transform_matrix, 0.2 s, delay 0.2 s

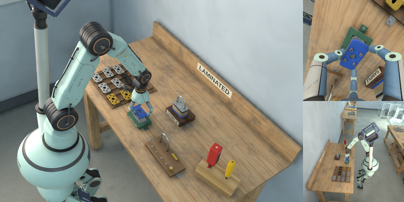R 362 91 68, 0 0 -100, 98 21 0, 71, tips 0 -31 147, 43 25 147, -42 26 147. Base. Camera -16 -995 1317, 26 65 -71, 94 -33 5
matrix: -0.210 0.978 -0.001 0.362 0.978 0.210 0.003 0.091 0.003 0.000 -1.000 0.068; gripper: 0.071; thumb: 0.000 -0.031 0.147; index: 0.043 0.025 0.147; middle: -0.042 0.026 0.147
base: 0.000 0.000 0.000

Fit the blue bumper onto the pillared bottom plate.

matrix: -0.211 0.978 -0.001 0.363 0.978 0.211 0.003 0.091 0.003 -0.001 -1.000 0.036; gripper: 0.056; thumb: 0.000 -0.022 0.145; index: 0.039 0.019 0.146; middle: -0.038 0.020 0.146
